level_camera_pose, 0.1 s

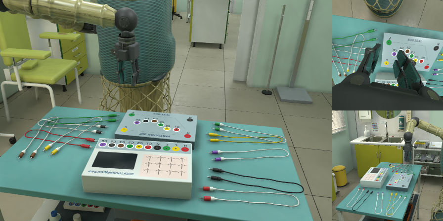R -143 453 1087, 0 100 0, 95 1 -31, 44. Camera 664, 1 48 88, 100 -2 0
R464613522500600500595501469044

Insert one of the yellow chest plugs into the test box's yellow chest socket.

R455620514500600500594500467044
